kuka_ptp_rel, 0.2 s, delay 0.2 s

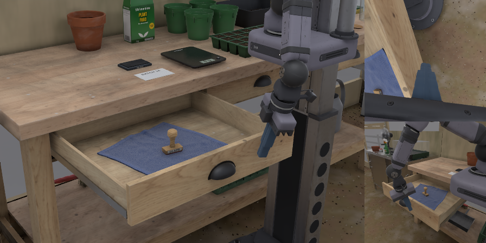R joints -45 53 100 -19 42 85, 362 216 799, -1 -31 -95, 42 86 -28, 0. Torso joints 846. Camera 1342 1077 1473, -57 -71 -41, -78 62 1

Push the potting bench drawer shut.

PTP_REL {A1 0.24, A2 0.60, A3 0.06, A4 -0.66, A5 -0.15, A6 0.45}
